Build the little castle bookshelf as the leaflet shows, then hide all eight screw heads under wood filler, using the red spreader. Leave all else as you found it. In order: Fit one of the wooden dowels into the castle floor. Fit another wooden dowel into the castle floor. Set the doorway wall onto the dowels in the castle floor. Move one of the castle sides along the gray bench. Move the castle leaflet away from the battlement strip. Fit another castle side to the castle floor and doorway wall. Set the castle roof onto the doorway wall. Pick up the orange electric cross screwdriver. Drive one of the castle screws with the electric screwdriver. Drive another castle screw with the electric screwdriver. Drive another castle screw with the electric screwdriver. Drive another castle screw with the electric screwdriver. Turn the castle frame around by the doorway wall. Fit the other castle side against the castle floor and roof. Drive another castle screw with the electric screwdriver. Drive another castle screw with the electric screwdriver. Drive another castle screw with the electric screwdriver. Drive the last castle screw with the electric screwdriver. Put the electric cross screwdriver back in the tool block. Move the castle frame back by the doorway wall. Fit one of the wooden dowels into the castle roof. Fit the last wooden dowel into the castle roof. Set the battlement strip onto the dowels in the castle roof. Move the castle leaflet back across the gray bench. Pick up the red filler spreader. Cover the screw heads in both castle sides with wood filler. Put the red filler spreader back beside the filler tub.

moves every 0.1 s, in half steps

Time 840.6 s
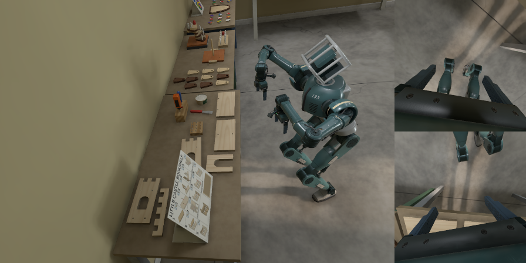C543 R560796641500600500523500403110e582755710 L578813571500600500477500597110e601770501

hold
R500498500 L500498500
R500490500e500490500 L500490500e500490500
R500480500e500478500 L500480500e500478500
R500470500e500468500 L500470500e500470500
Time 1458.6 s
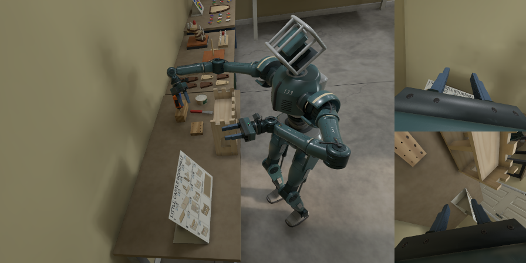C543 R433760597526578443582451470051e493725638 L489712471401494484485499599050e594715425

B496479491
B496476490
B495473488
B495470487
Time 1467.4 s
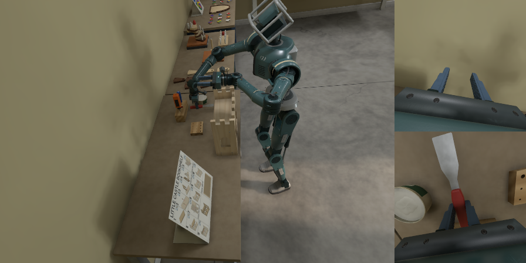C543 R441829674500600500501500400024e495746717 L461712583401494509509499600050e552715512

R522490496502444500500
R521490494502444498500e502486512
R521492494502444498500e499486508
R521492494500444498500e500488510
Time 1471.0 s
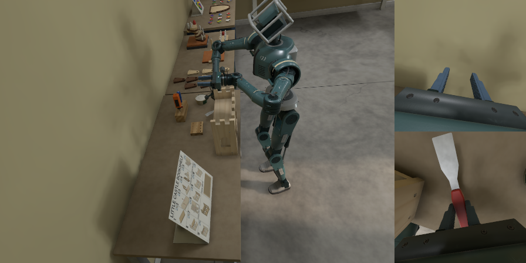C543 R483832664499600499442500581024e496739726 L461712583401494509509499600050e552715512

R504502497500486500500
R502500500
hold
hold
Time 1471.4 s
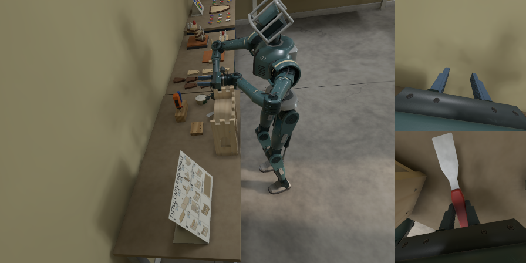C543 R483833663500600499436500577024e496738726 L461712583401494509509499600050e552715512

R498524500
R498548500
R500548500
R500530500
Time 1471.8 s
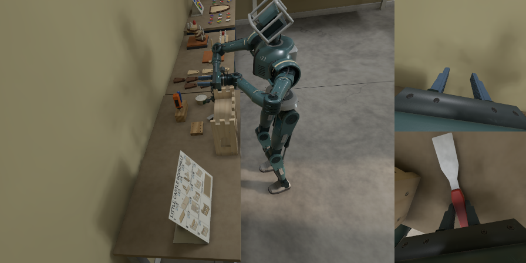C543 R483840663500600499437500577024e496743724 L461712583401494509509499600050e552715512

R502518500
R500510500500500500526
hold
R500502500
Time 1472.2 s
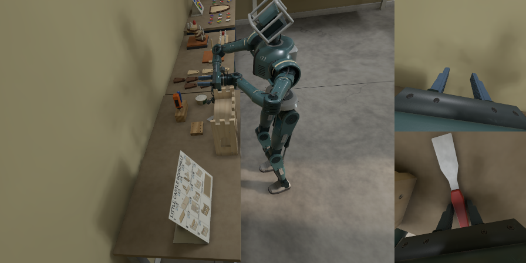C543 R483843664500600499437500577037e496744723 L461712583401494509509499600050e552715512

hold
hold
hold
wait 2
R500488500
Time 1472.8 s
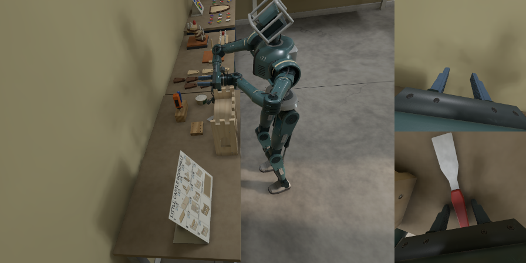C543 R483843663500600499437500577050e496744723 L461712583401494509509499600050e552715512

R500474500
R500452500
R500436500
R500436500497500505500
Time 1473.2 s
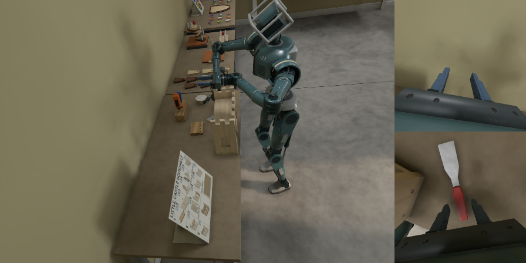C543 R483833663499600499437500577050e496739726 L461712583401494509509499600050e552715512

R498446500491500510500e506464525
R498468500487500516500e514480532
R496484499482500523500
R498496498480500526500
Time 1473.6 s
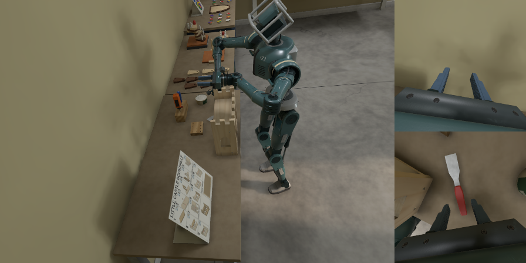C543 R483825663488599490437500577050e499735733 L461712583401494509509499600050e552715512

R497500496478500526500
R497500496476500528500
R497498496476500528500
R498498498476500528500
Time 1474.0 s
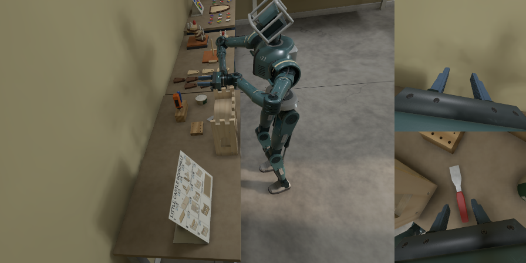C543 R483825663469591474437500577050e506739742 L461712583401494509509499600050e552715512

R496496499476500528500
R498496498476500528500
R498496498477500530500
R498496498479500530500
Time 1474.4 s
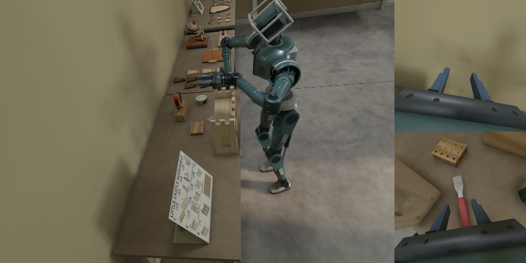C543 R482825663451577460437500577050e515746750 L461712583401494509509499600050e552715512

R498494498478500528500
R498494498478498528500
R498494500480498526500
R500496500485500519500
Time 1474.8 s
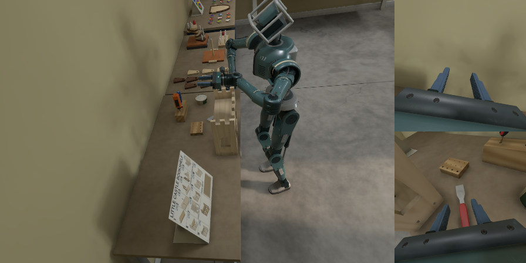C543 R482824663438560449436499577050e524753754 L461712583401494509509499600050e552715512

R500496500490500514500
hold
hold
hold
hold
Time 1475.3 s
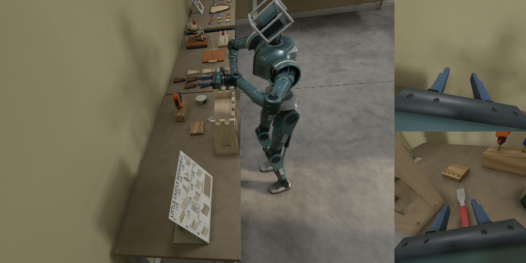C543 R482823663434554447436498577050e527755755 L461712583401494509509499600050e552715512

R497518496
R493536493
R488552490
R486560490
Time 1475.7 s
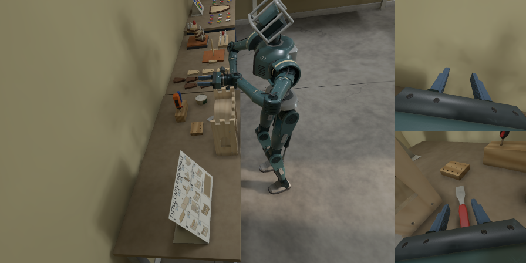C543 R481830661435554447436498577050e525759752 L461712583401494509509499600050e552715512

R488556492500502500500
R493544493
R495528497
R496518499
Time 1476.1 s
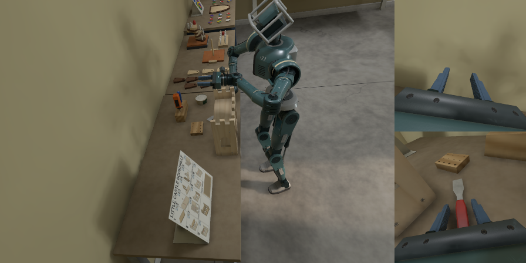C543 R479840660434554447437498577050e525765748 L461712583401494509509499600050e552715512

R498508498
hold
hold
R500500502500500500460
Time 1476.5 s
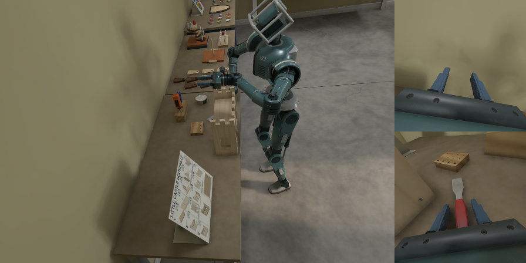C543 R478841660434554447437498577050e525766747 L461712583401494509509499600050e552715512

R500500502500500500460
R500500500500500500460
R500500500500500500464
hold
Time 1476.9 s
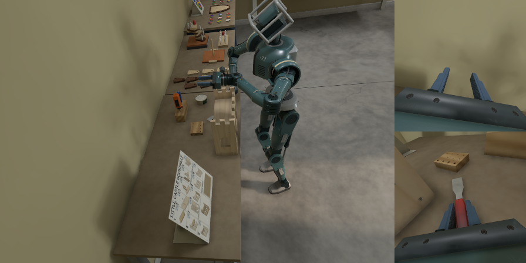C543 R478841660434554447437498577026e525766747 L461712583401494509509499600050e552715512

hold
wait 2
R500490500
R500478500
R500458500e490472512
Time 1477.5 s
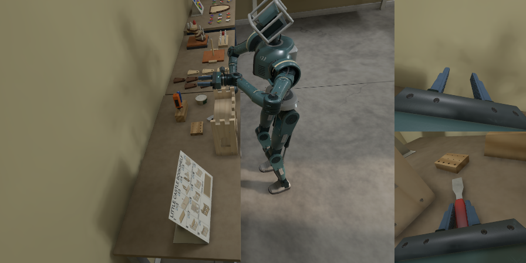C543 R478839660434554447437498577025e525765748 L461712583401494509509499600050e552715512

R498442500
R497440507503502493500
R496448513504506489500
R496462523507510483500
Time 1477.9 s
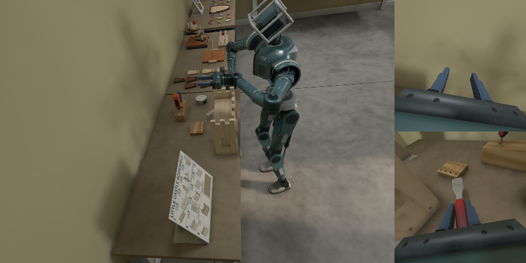C543 R478827661435557449438500579025e523756752 L461712583401494509509499600050e552715512

R494474534512512476500
R485474545514514473500
R479470556515514471500
R473466569515516469500
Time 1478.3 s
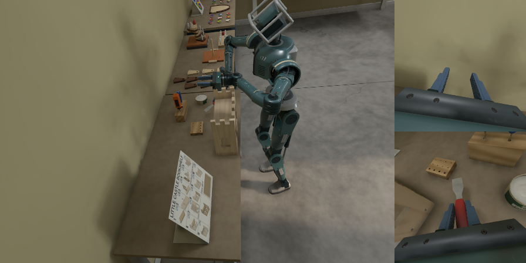C543 R475821671443572462447503585025e521744755 L461712583401494509509499600050e552715512

R466460577513516469500
R463456581513516469500
R461454584515516469500
R463456581515516469500
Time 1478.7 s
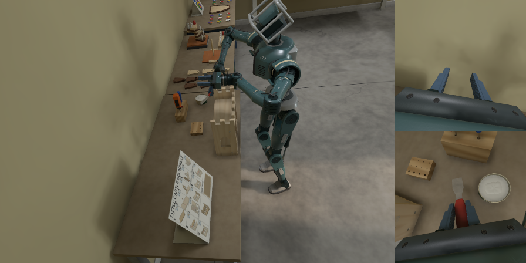C543 R467811688456587475458505591025e524731760 L461712583401494509509499600050e552715512

R466460577513514469500
R473468567513514469500
R479476556513516471500
R485484541513514471500
